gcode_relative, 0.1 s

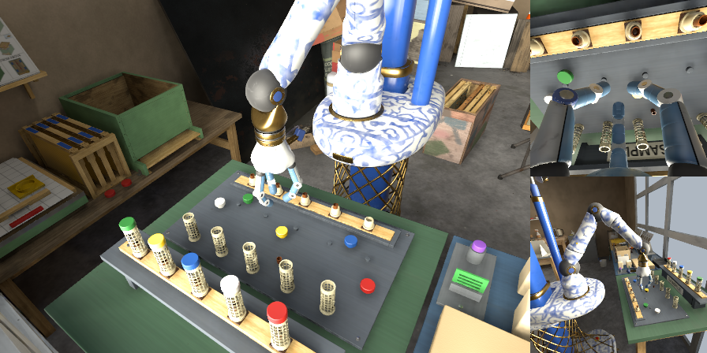R 484 -8 77, -2 -1 -100, 62 79 -2, 28, tips 0 -22 146, 19 11 146, -19 11 147. Base. Camera 946 337 566, -62 -50 -60, -57 82 -9

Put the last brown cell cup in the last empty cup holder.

G91 G1 X18.0 Y12.1 Z-0.1 A0.0 B0.0 C0.0 S28.0
